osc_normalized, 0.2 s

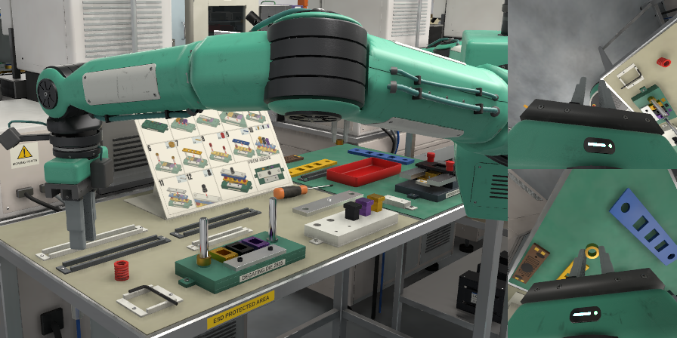R 478 -809 64, 0 1 -100, -92 -38 -1, 25. L 652 452 180, -1 1 -100, 12 -99 -1, 24. Base. Camera 181 1216 522, 27 -93 -27, -96 -28 1

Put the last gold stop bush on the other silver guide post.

[0.000, 0.059, 0.211, -0.001, 0.008, -0.007, 0.98, 0.000, 0.000, 0.000, 0.000, 0.000, 0.000, 0.56, 0.000, 0.000, 0.000]
